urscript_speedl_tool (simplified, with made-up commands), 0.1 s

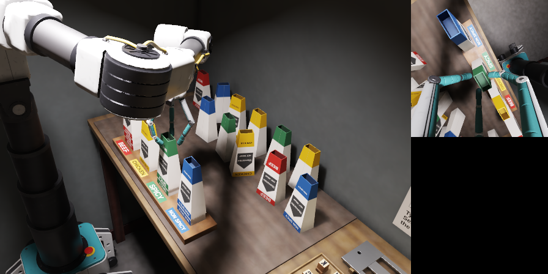R -81 601 837, -2 100 -2, -89 -1 45, 44, tips 0 -28 199, 27 15 200, -23 11 199. Base. Camera 1616, 2 58 82, 100 -3 0

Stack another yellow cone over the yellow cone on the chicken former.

speedl(in_tool([-0.002, -0.007, -0.161, -0.01, 0.00, -0.04]), a=5)
rq_move(157)
set_thumb([0.000, -0.022, 0.000])
set_index([0.000, 0.000, 0.000])
set_middle([-0.017, 0.010, 0.000])
set_base([0.000, 0.000, 0.00])
